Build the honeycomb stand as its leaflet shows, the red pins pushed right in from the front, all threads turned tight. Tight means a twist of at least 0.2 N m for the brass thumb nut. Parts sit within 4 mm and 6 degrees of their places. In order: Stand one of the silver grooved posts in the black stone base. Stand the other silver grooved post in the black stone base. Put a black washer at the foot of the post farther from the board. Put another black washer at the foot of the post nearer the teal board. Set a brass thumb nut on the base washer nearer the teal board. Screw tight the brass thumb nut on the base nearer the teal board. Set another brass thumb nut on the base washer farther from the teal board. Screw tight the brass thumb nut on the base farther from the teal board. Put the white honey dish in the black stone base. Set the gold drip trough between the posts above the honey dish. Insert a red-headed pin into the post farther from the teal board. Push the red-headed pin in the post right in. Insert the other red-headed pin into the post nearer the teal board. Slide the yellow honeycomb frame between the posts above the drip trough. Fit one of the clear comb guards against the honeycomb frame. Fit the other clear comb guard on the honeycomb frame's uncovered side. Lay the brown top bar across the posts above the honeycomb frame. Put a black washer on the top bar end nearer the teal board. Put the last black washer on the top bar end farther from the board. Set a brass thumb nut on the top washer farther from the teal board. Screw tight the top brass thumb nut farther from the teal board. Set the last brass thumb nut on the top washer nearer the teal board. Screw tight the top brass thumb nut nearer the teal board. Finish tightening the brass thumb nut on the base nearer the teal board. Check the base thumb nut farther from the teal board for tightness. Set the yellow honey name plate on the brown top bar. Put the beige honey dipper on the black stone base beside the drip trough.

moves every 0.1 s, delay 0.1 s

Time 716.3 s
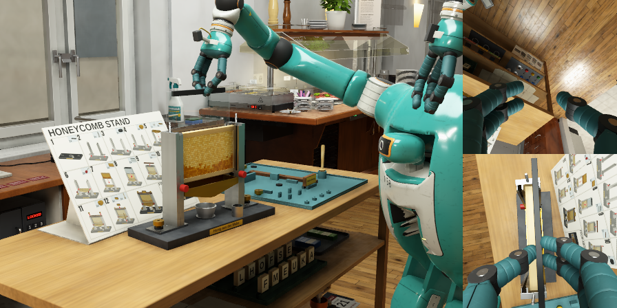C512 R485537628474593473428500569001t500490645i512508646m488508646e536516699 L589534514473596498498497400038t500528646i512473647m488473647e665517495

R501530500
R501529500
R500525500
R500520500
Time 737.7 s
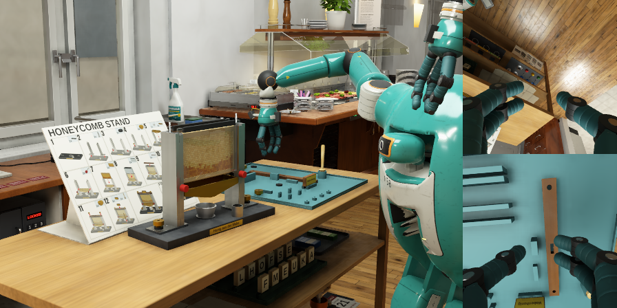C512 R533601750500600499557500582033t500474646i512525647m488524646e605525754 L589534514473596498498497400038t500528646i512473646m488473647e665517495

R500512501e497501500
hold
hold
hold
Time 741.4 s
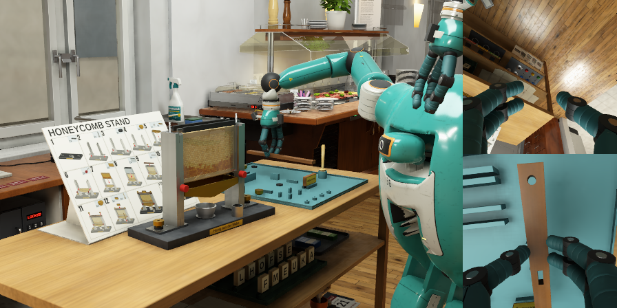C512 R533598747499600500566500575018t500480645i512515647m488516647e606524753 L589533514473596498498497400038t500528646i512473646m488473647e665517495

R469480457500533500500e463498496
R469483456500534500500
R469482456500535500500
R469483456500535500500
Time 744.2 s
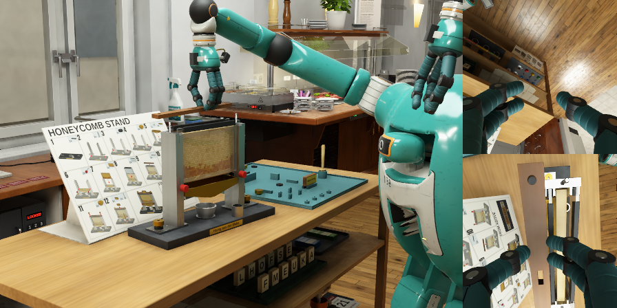C512 R486546632501600498572499431018t500480645i512515647m488516647e534513684 L589534514473596498498497400038t500528646i512473646m488473647e665517495

R513501487499501501500t500517494i500486494m500486494
R508500491
R504500495499500500500
hold
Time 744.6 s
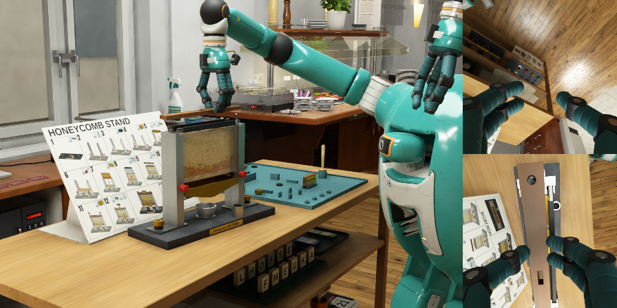C512 R491546627499600498571499430018t500480645i512515646m488515646e534512684 L589534514473596498498497400038t500528646i512473646m488473647e665517495

hold
hold
hold
R501502502
R502504503499500500500
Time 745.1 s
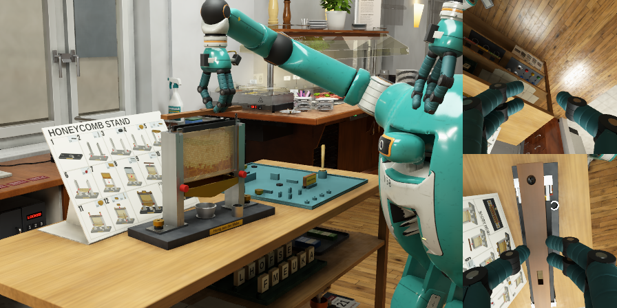C512 R491547627500600497571498430018t500480646i512515646m488515646e534513685 L589534514473596498498497400038t500528646i512473646m488473647e665517495

R502504502
R501503501
R500504500
R500505500
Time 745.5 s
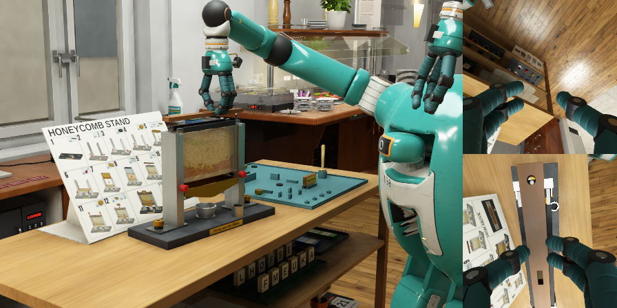C512 R492549628500600496571498430018t500480646i512515646m488515646e534513687 L589534514473596498498497400038t500528646i512473646m488473647e665517495

R500505500
R500505500
R500505500
R500505500
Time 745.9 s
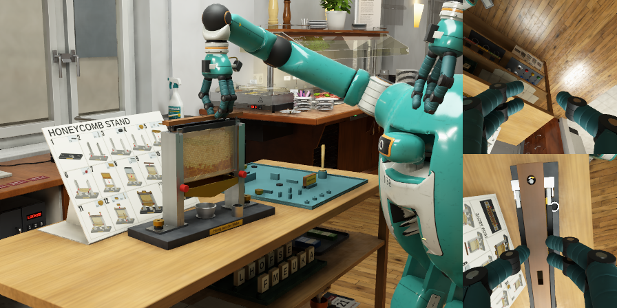C512 R492551628500600496571498430018t500480646i512515646m488515646e533514687 L589534514473596498498497400038t500528646i512473646m488473647e665517495

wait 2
R500500500
hold
Rt500513495i500490496m500490496
Rt500505499i500497499m500496499
Rt500499500i500501500m500501500
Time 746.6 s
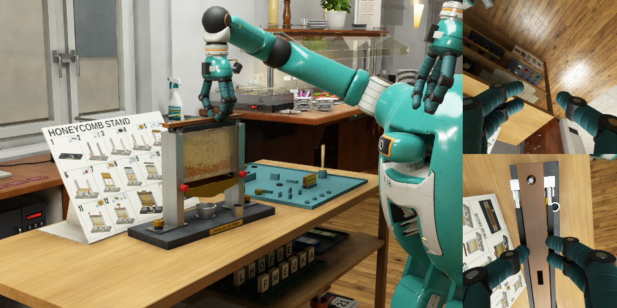C512 R492552628500600496571498430019t500479646i512515646m488516646e533515688 L589534514473596498498497400038t500528646i512473646m488473647e665517495

Rt500498500i500502500m500502500
Rt500497500i500503500m500503500
Rt500496500i500504500m500504500
Rt500497500i500507500m500507500
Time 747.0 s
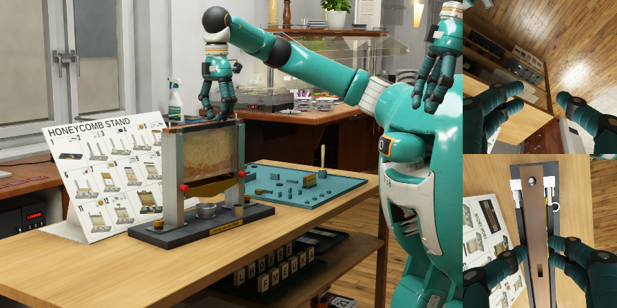C512 R492552628500600496571498430025t500476646i512518646m488519647e533515688 L589534514473596498498497400038t500528646i512473646m488473647e665517495

hold
hold
hold
Ri500501500
hold
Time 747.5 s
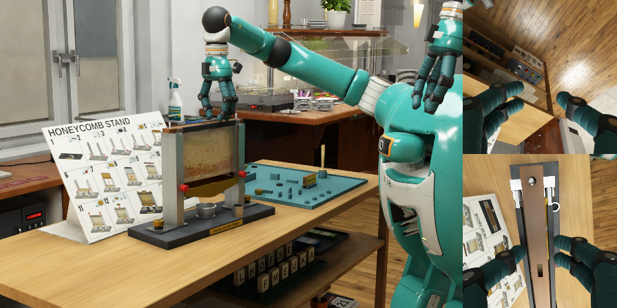C512 R492552628500600496571498430033t500474646i512524646m488524647e533515688 L589534514473596498498497400038t500528646i512473646m488473647e665517495

hold
R500493500
R500487500
R500485499
R500488500
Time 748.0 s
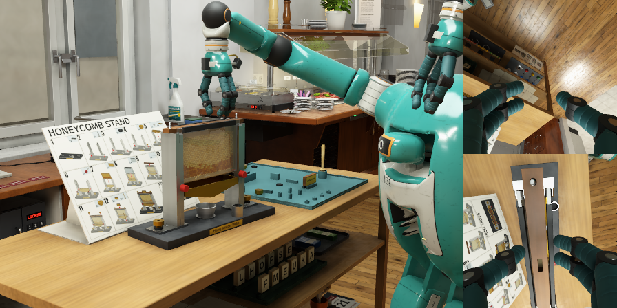C512 R492547627500600496571498430033t500474646i512524646m488524647e534513686 L589534514473596498498497400038t500528646i512473646m488473647e665517495

R500493500
hold
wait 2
Rt500498501i500503501m500503501
Rt500486504i500515504m500514504
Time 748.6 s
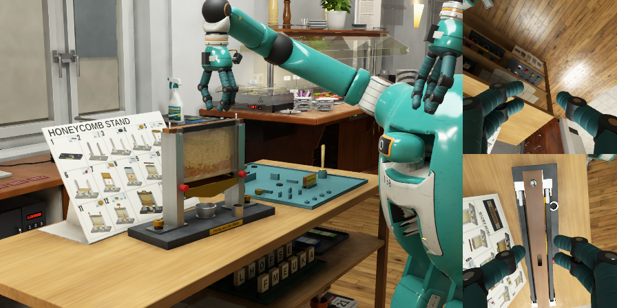C512 R492546627500600496571498430033t500474646i512524646m488524647e534512686 L589534514473596498498497400038t500528646i512473646m488473647e665517495

Rt500470504i500527504m500527504
Rt500458500i500541500m500541500
Rt500464496i500537496m500538496
Ri500525496
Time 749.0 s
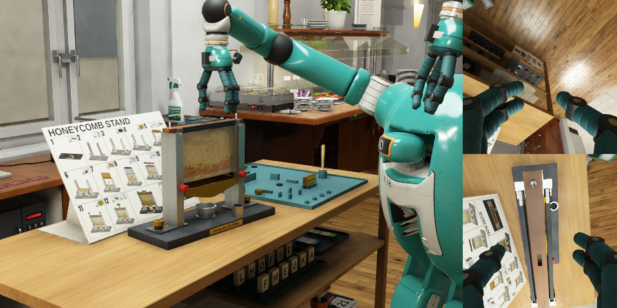C512 R492545627500600496571498430110t500435649i512562650m488562650e534512686 L589534514473596498498497400038t500528646i512473646m488473647e665517495

Rt500489497i500512497m500512497
hold
hold
R508503508500501500500t500509500i500492500m500491500
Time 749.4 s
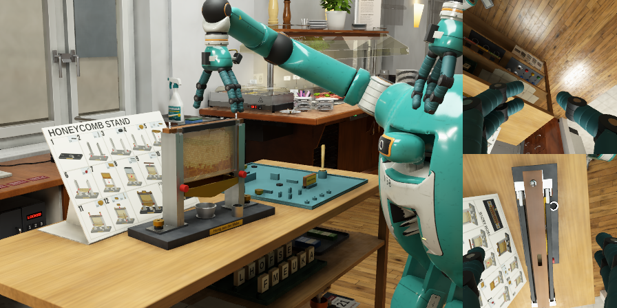C512 R492545627500600496571498430126t500424646i512574647m488574647e534512686 L589534514473596498498497400038t500528646i512473646m488473647e665517495

R518506516500503500500t500513500i500488500m500488500
R527509525500505500500i500489500m500489500
R533512531500506500500t500509499i500490499m500490499
R537514534501507499500t500507499i500490499m500489499
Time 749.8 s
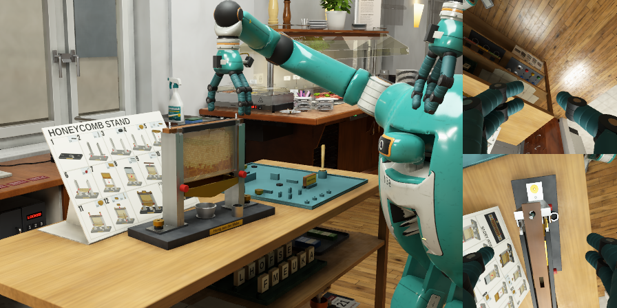C512 R501549636499600496567498426108t500437646i512562647m488562647e536513697 L589534514473596498498497400038t500528646i512473646m488473647e665517495

R538514535501507499500t500506500i500489500m500489500
R537514536500507499500t500506500i500488500m500488500e523503545
R535516537500507499500t500507500i500488497m500487496e527505543
R530521538500507499500t500507500i500488493m500488493e528508540
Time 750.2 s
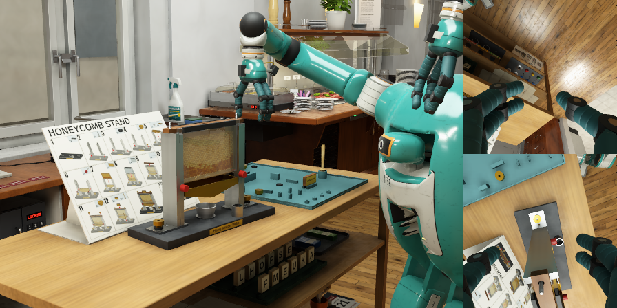C512 R517555651499600497559498419087t500444646i512549647m488549646e545515717 L589534514473596498498497400038t500528646i512473646m488473647e665517495

R524526540501507499500t500508500i500487487m500487486
R518528541501507499500t500508498i500488486m500488487
R513531541501507499500t500509495i500489491m500489491
R511533541501507499500t500509491i500490495m500491496
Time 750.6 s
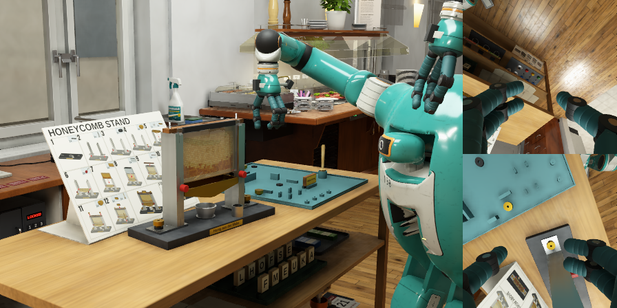C512 R528569672499600498548499412058t500455644i512531632m488530631e562521738 L589534514473596498498497400038t500528646i512473646m488473647e665517495

R511533541501507499500t500510488i500497499m500497499
R511533541500506500500t500512488i500496500m500496500
R510533541500507500500t500510492i500498500
R510533541501507500500t500508496e538508516
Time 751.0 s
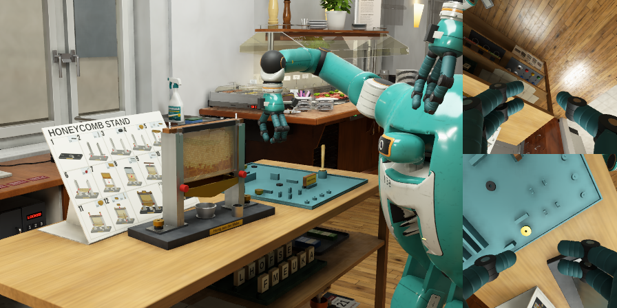C512 R532584690500600498538499408039t500469630i512525631m488525631e579525749 L589534514473596498498497400038t500528646i512473646m488473647e665517495

R511532541501507500500t500506499e536507512
R511532541501507500500t500496503i500497499m500497499e535504510
R511532541501507500500t500502500i500499500m500499500e532501507
R510532539500506499500m500501500e527501504
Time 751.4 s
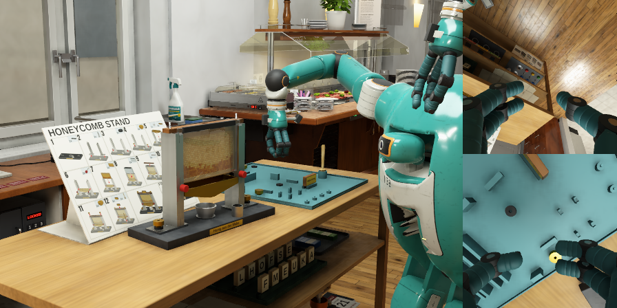C512 R536597706500600499530499404035t500472631i512523630m488523630e591527753 L589533514473596498498497400038t500528646i512473646m488473647e665517495

R509530535500506499500i500501500m500501500
R506526523501504500500
R502521510
R501513502
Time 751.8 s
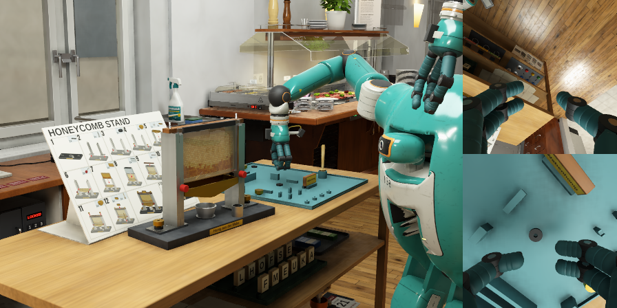C512 R539610719500600500523500403032t500475629i512524630m488524630e599526754 L589534514473596498498497400038t500528646i512473646m488473647e665517495

R500504500
hold
hold
R500510501
R501521503
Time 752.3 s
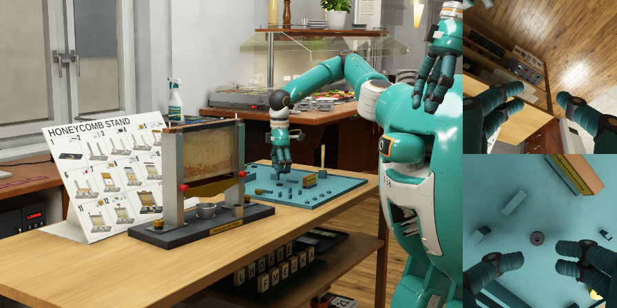C512 R539611719500600500523500403032t500475629i512524630m488524630e599526754 L589534514473596498498497400038t500528646i512473646m488473647e665517495

R501524503e493503500
R500520502e493503500
R500512501
hold
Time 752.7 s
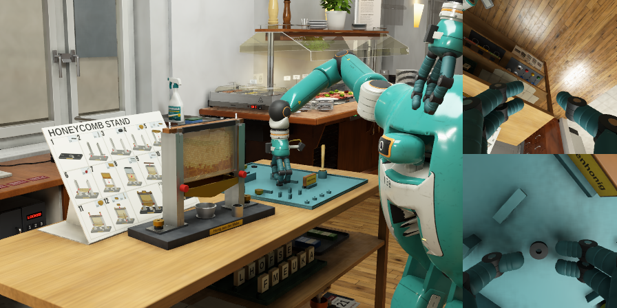C512 R539621720500600500523500403032t500475629i512524630m488524630e595527753 L589534514473596498498497400038t500528646i512473646m488473647e665518495

hold
hold
Rt500505500i500495500m500495500
hold
hold
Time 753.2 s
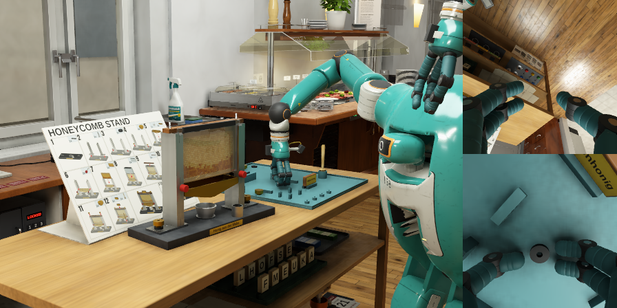C512 R539622720500600500523500403028t500477629i512522630m488522630e595527753 L589534514473596498498497400038t500528646i512473646m488473647e665518495

Rt500503500i500495500m500495500
Ri500495500m500495500
Rt500503500i500495500m500495500
Rt500503500i500495500m500495500
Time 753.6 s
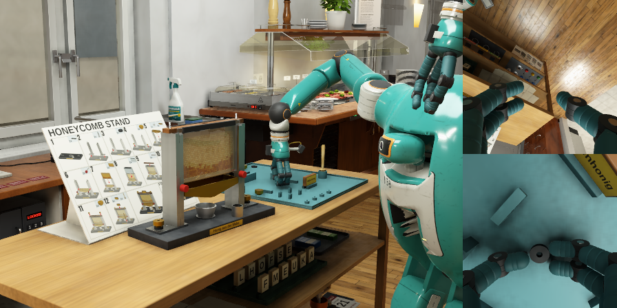C512 R539622720500600500523500403019t500480630i512516630m488516630e595527753 L589534514473596498498497400038t500528646i512473646m488473647e665518495

Rt500504500i500495500m500495500
Rt500504500i500495500m500495500
Rt500504500i500495500m500495500
Rt500501499i500499499m500499499
Rt500503497i500498498m500498498
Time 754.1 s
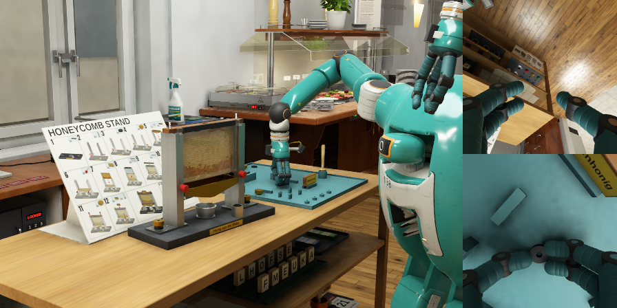C512 R539621720500600500523500403012t500483630i512512631m488512631e595527753 L589534514473596498498497400038t500528646i512473646m488473647e665518495

hold
Rt500505498i500496499m500496499
hold
hold
